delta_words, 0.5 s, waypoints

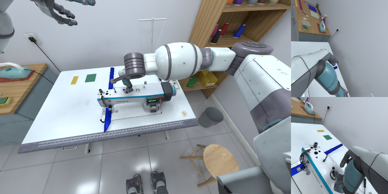R -117 462 414, -1 100 -1, -47 0 88, 15, tips 24 34 133, 26 83 135, 9 54 93. L -262 110 508, 46 43 78, 86 -41 -28, 119, tips 21 14 152, 30 -130 154, 6 -130 154. Base. Head -10 54. Camera 715, 0 81 59, 100 0 0

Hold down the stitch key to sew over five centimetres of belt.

R left 24 up 13 near 99 tipaway 1 ccw 8 tipleft 1 close 1t500500500i500500500m500500500 L right 0t500500500 B500500500 E499500
